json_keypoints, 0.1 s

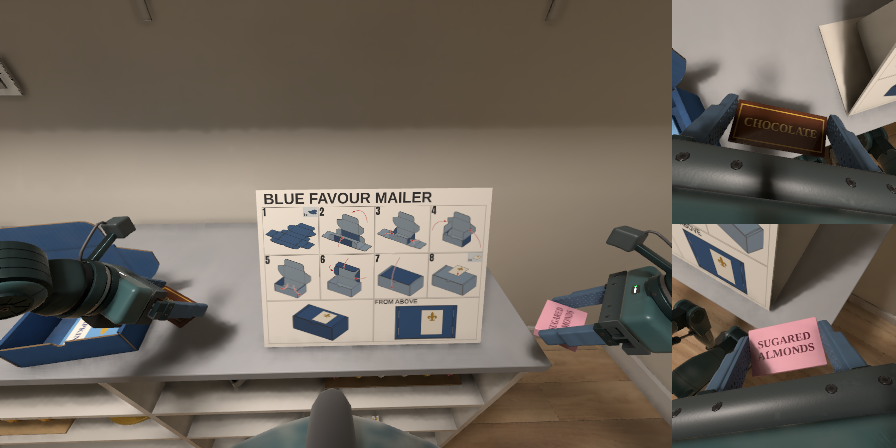R 325 -354 130, 36 34 -87, 68 -73 0, 74. L 381 272 120, 49 -26 -83, -46 -89 0, 99. Base. Camera 115 -2 489, 79 -1 -62, -1 -100 0
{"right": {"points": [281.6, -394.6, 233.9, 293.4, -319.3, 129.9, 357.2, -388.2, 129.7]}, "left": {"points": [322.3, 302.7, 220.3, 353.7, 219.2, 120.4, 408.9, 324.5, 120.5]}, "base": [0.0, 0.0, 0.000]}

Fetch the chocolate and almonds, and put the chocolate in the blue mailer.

{"right": {"points": [281.8, -394.4, 234.1, 296.8, -322.7, 130.1, 354.0, -384.5, 129.9]}, "left": {"points": [322.4, 303.0, 220.2, 356.1, 223.8, 120.4, 406.7, 320.4, 120.4]}, "base": [-2.2, 19.9, 0.008]}
